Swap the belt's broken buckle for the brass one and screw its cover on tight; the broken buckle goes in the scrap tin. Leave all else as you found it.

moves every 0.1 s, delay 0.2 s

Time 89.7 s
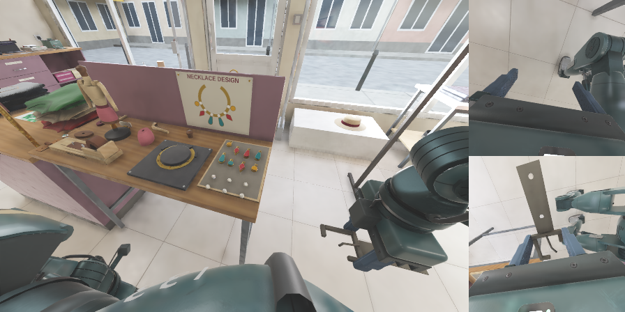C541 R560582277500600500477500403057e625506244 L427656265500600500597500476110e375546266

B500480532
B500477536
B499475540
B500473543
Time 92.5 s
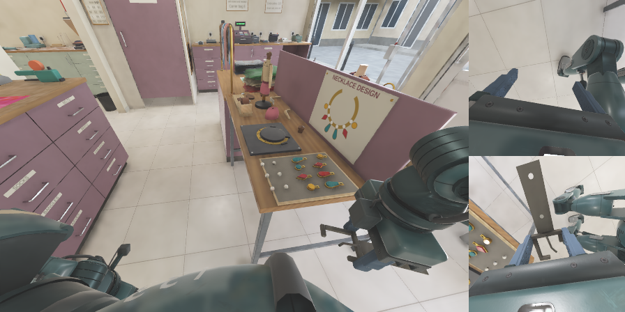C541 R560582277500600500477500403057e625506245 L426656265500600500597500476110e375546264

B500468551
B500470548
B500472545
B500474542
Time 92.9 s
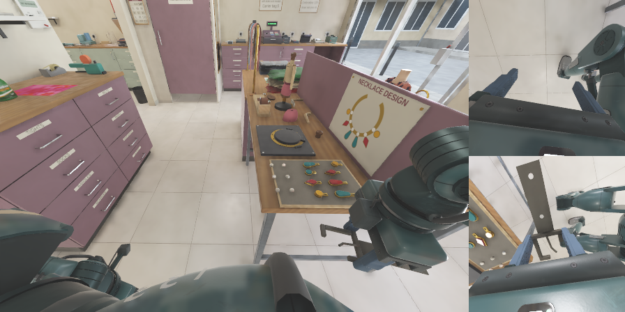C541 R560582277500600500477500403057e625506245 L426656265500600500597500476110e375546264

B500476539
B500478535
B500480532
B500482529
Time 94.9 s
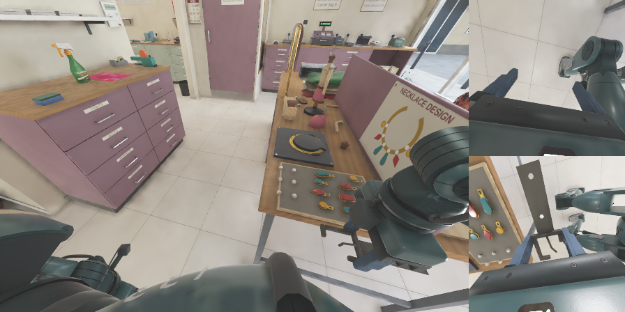C541 R560582277500600500477500403057e625506245 L427656265500600500597500476110e375546265

B500480500
B500478500
B500476500
B500474500
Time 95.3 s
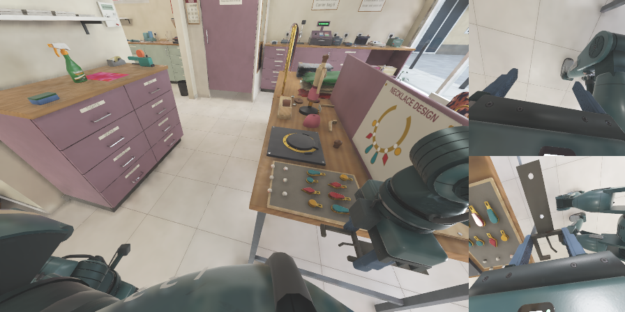C541 R560582277500600500477500403057e624506245 L426656265500600500597500476110e374546265

B500473500
B500472500
B500470500
B500468500
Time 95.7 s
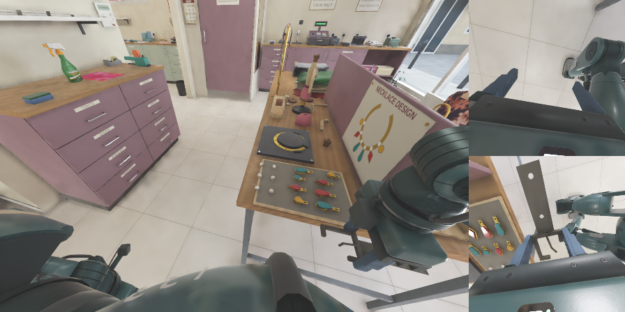C541 R560582277500600500477500403057e624506245 L427656265500600500597500476110e374546265

B500467500
B500466500
B500465500
B500464501
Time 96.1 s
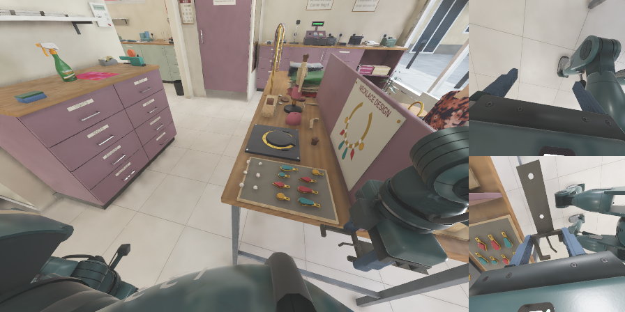C541 R560582277500600500477500403057e624506245 L426656265500600500597500476110e374546265

B500463501
B500462500
B500461499
B500460500
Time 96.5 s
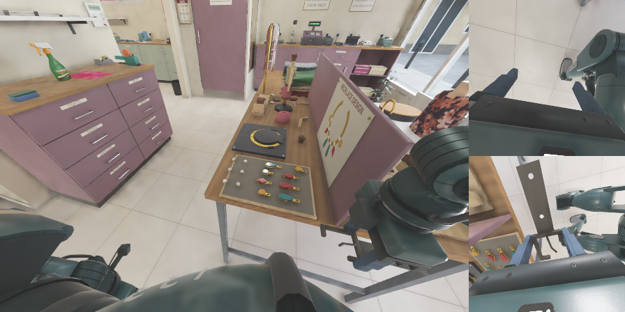C541 R560582277500600500477500403057e624506245 L427656265500600500597500476110e373546265

B500459500
B500459500
B500459500
B500459500
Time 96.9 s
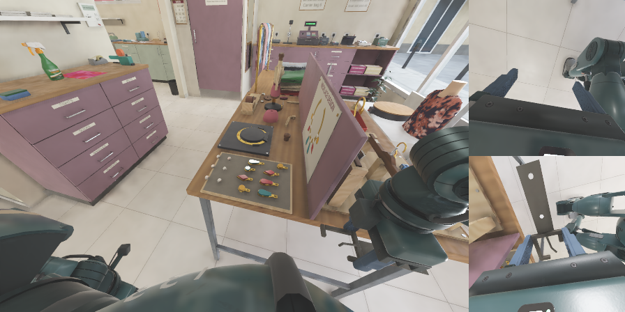C541 R560582277500600500477500403057e623506245 L427656265500600500597500476110e373546265

B500458500
B500458500
B500458500
B500459500
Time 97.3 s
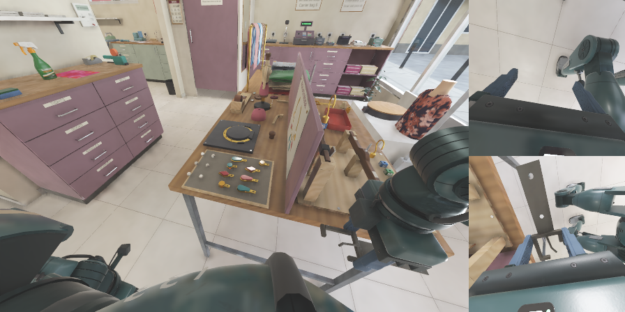C541 R560582277500600500477500403057e626506245 L427656265500600500597500476110e375546264

B500459500
B500459500
B500459500
B500460500
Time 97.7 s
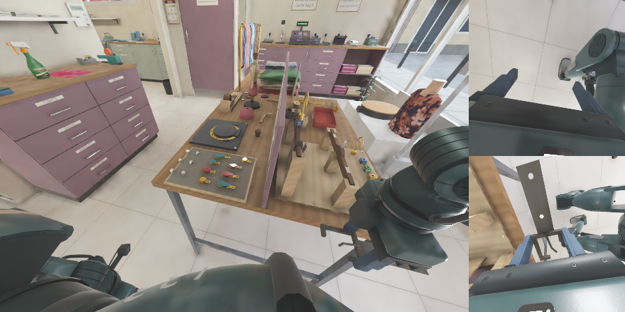C541 R560582277500600500477500403057e623506245 L427656265500600500597500476110e373546265

B500460501
B500461501
B500462500
B500463499
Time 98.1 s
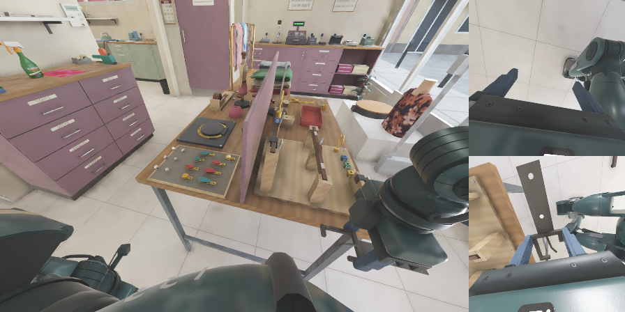C541 R560582277500600500477500403057e623506245 L426656265500600500597500476110e373546265

B500465500
B500466500
B500466500
B500468500
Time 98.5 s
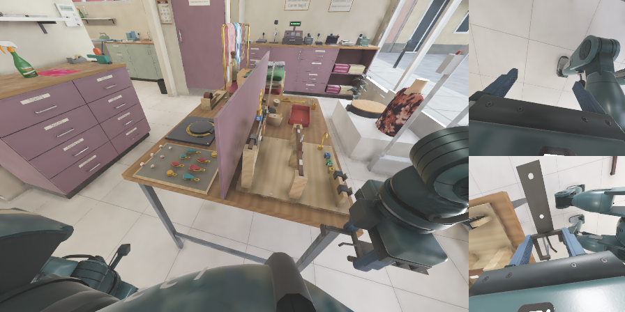C541 R560582277500600500477500403057e624506245 L427656265500600500597500476110e374546265

B500469500
B500471500
B500472500
B500474500
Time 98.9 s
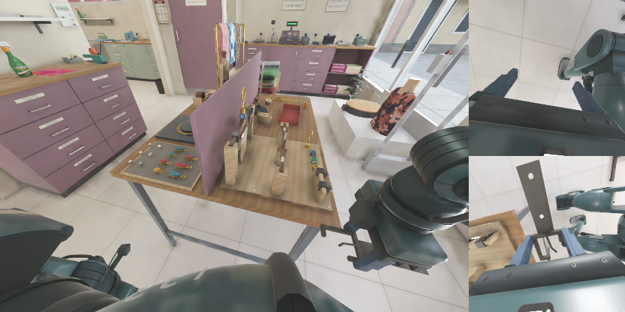C541 R560582277500600500477500403057e624506245 L426656265500600500597500476110e374546265

B500475500
B500477500
B500479500
B500481500
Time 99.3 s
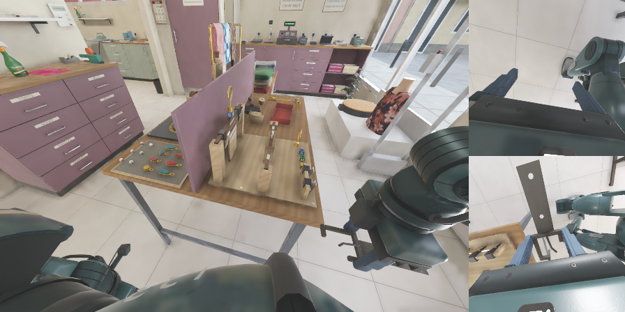C541 R560582277500600500477500403057e624506245 L427656265500600500597500476110e374546265

B500483500
B500484500
B500486500
B500489500
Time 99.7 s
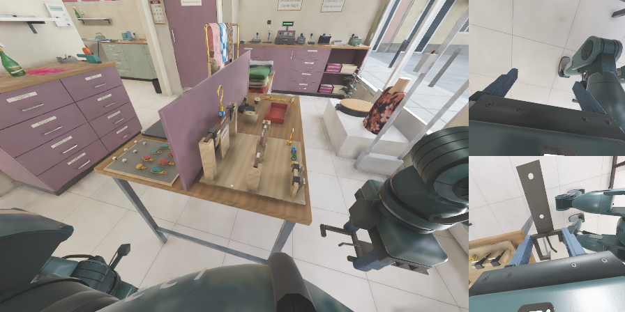C541 R560582277500600500477500403057e625506245 L426656265500600500597500476110e375546265

B500491500
B500493500
B500495500
B500497500
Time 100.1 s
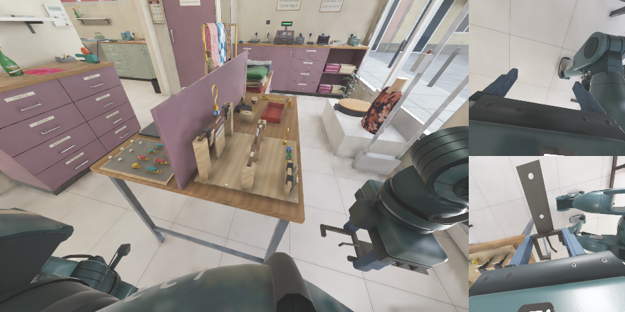C541 R560582277500600500477500403057e625506245 L427656265500600500597500476110e375546264

hold
hold
hold
B500499500
B501495500
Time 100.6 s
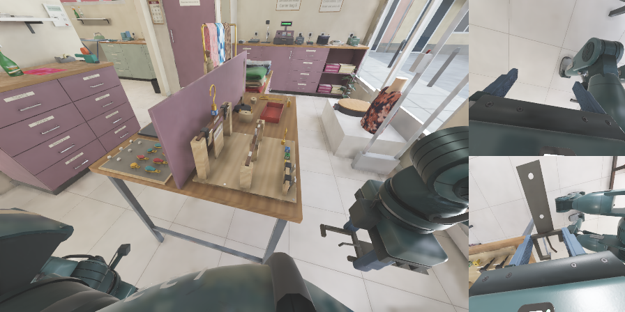C541 R560582277500600500477500403057e625506245 L426656265500600500597500476110e375546264

B502488500
B503481500
B503475499
B504470499
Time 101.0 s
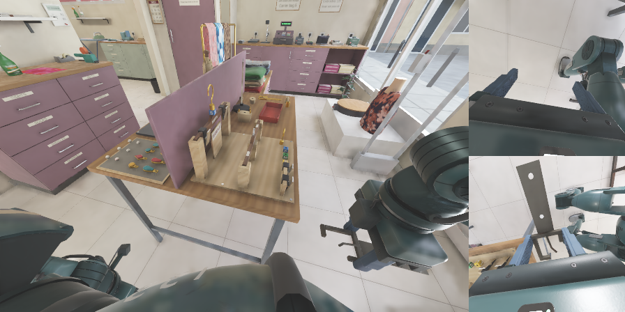C541 R560582277500600500477500403057e626506245 L427656265500600500597500476110e376546264

B504467499
B505466499
B504467499
B504469500
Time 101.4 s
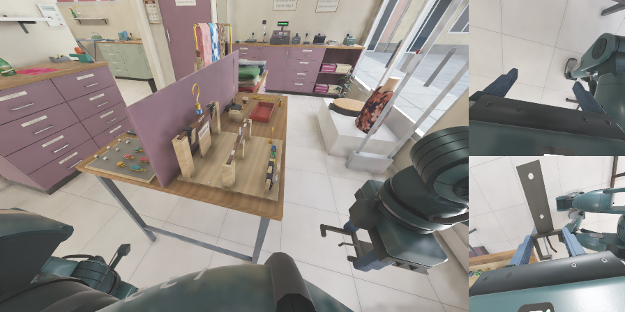C541 R560582277500600500477500403057e624506245 L426656265500600500597500476110e373546264

B504472500
B503478500
B502484499
B501492500
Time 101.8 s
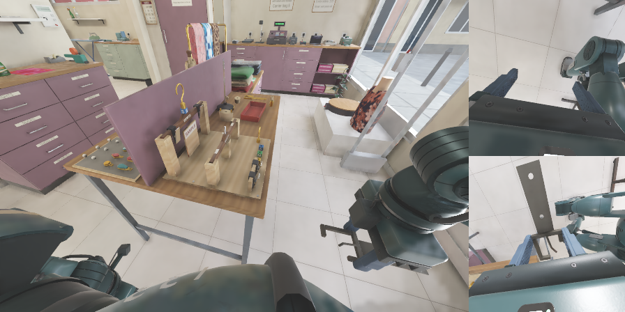C541 R560582277500600500477500403057e625506245 L426656265500600500597500476110e375546264

B501497501
B500498504
B500496508
B501492512
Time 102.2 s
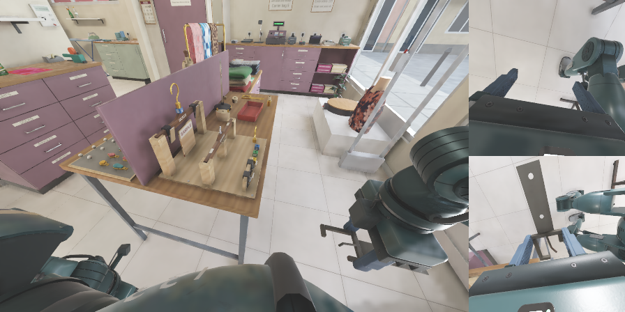C541 R560582277500600500477500403057e626506245 L427656265500600500597500476110e375546264

B501489517
B501487521
B501485525
B502482530
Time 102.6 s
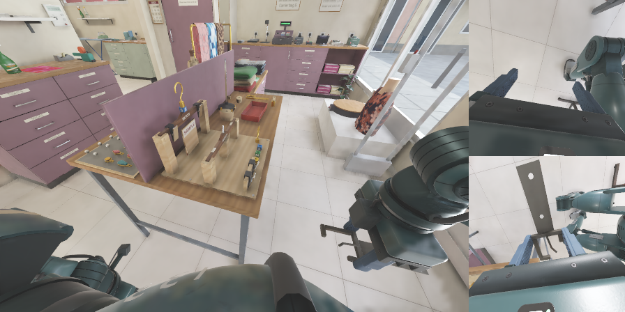C541 R560582277500600500477500403057e625506244 L426656265500600500597500476110e375546265

B502480534
B502478537
B502476541
B503473545
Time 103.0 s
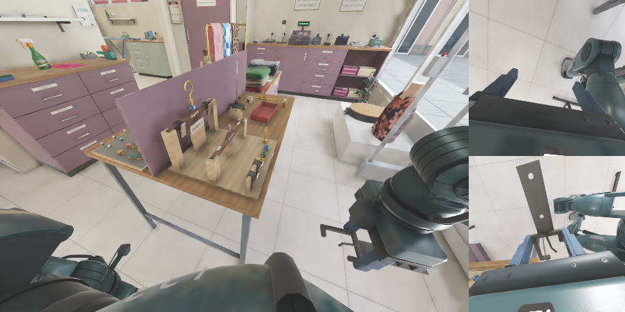C541 R560582277500600500477500403057e625506243 L426656265500600500597500476110e375546266

B503471547
B504469550
B504468554
B504467557
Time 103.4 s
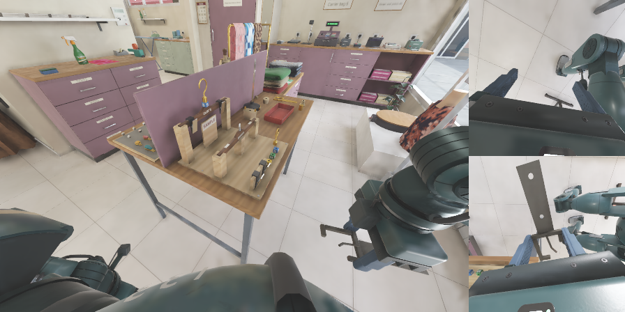C541 R560582277500600500477500403057e624506243 L427656265500600500597500476110e375546267

B504465559
B504464561
B505462563
B505462564
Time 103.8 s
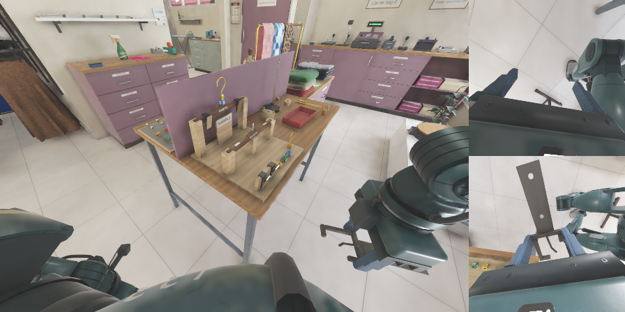C541 R560582277500600500477500403057e626506245 L427656265500600500597500476110e375546264

B505461566
B505460567
B505459568
B505459569
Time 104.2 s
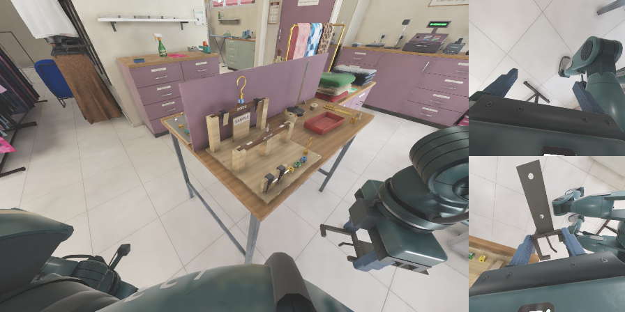C541 R560582277500600500477500403057e625506245 L426656265500600500597500476110e375546264

B505460568
B506459568
B506459569
B505459569
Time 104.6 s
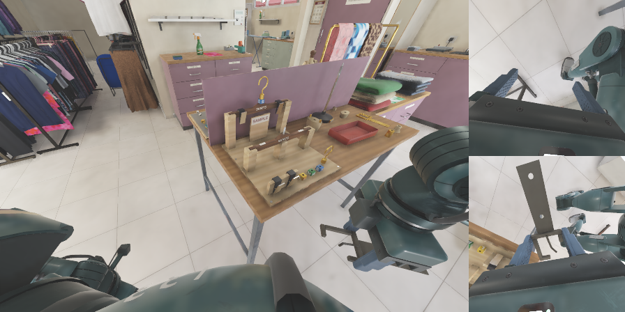C541 R560582277500600500477500403057e624506242 L427656265500600500597500476110e375546268

B505460568
B505460567
B505462564
B505463563
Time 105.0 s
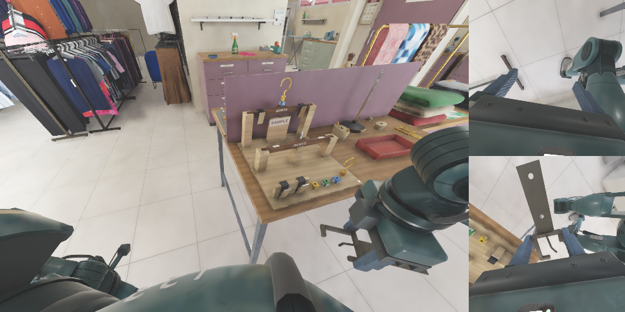C541 R560582277500600500477500403057e624506242 L427656265500600500597500476110e375546268

B504464562
B504465559
B504466556
B504468553
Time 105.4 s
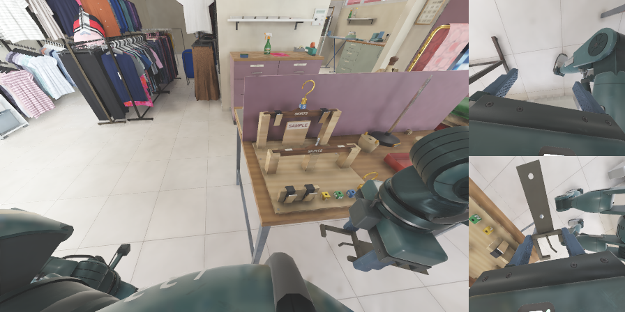C541 R560582277500600500477500403057e624506242 L426656265500600500597500476110e374546268

B503470550
B503472548
B503474544
B503476541
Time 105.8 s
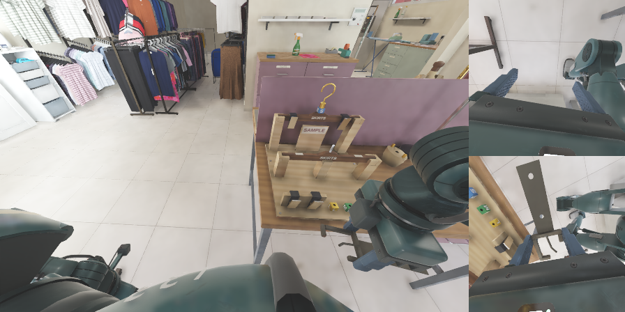C541 R560582277500600500477500403057e624506243 L427656265500600500597500476110e375546267

B502478536
B502480533
B501482530
B501485526
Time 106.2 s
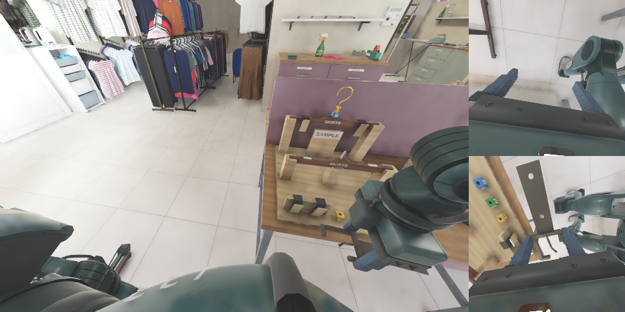C541 R560582277500600500477500403057e625506244 L427656265500600500597500476110e375546266

B501487521
B501490516
B501493512
B500495508
